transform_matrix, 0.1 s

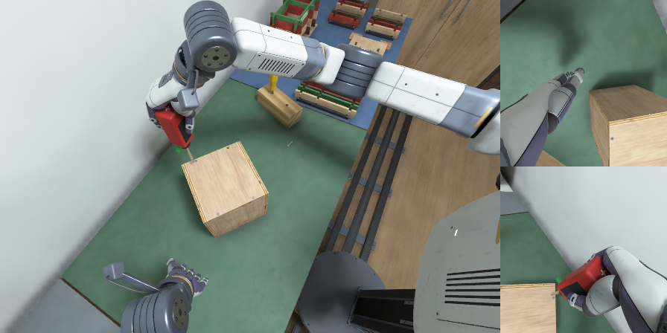R 685 -24 363, 0 1 -100, 91 41 1, 35, tips 23 24 124, 19 76 125, 4 71 126, -12 67 122, -27 69 109. L 543 156 199, 10 -88 -46, -19 -47 86, 29, tips 56 -104 74, 27 -143 97, 4 -153 102, -18 -145 97, -39 -120 88. Base. Camera 376 175 773, 26 -40 -88, -87 -49 -3
right matrix: -0.406 0.914 -0.001 0.685 0.914 0.406 0.015 -0.024 0.014 0.005 -1.000 0.363; gripper: 0.035; thumb: 0.023 0.024 0.124; index: 0.019 0.076 0.125; middle: 0.004 0.071 0.126; ring: -0.012 0.067 0.122; little: -0.027 0.069 0.109
left matrix: 0.976 -0.195 0.101 0.543 -0.003 -0.472 -0.882 0.156 0.219 0.860 -0.461 0.199; gripper: 0.029; thumb: 0.056 -0.104 0.074; index: 0.027 -0.143 0.097; middle: 0.004 -0.153 0.102; ring: -0.018 -0.145 0.097; little: -0.039 -0.120 0.088
base: 0.000 0.000 0.000

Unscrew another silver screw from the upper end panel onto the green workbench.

right matrix: -0.406 0.914 0.000 0.687 0.914 0.406 0.016 -0.029 0.015 0.007 -1.000 0.362; gripper: 0.019; thumb: 0.023 0.061 0.110; index: 0.020 0.053 0.119; middle: 0.004 0.056 0.120
left matrix: 0.976 -0.195 0.101 0.543 -0.003 -0.472 -0.882 0.155 0.220 0.860 -0.461 0.199; gripper: 0.030; middle: 0.005 -0.153 0.102; ring: -0.017 -0.145 0.098; little: -0.040 -0.123 0.085
